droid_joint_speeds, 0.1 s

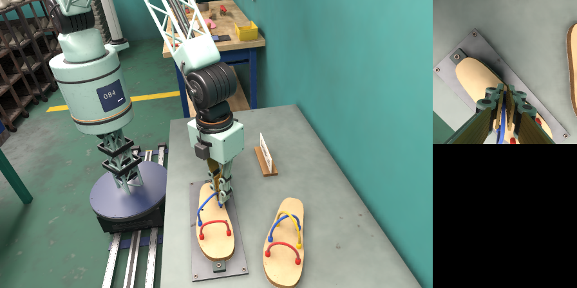R joints 12 59 85 -1 36 85, 902 -186 859, -1 -1 -100, 99 -11 0, 5. Torso joints 227. Base. Camera 1294 -630 1465, -54 61 -59, 79 61 -9

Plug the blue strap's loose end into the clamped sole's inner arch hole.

[0.01, 0.04, 0.00, 0.00, -0.05, 0.00, 1.00, 0.000, 0.000, 0.000, 0.00]
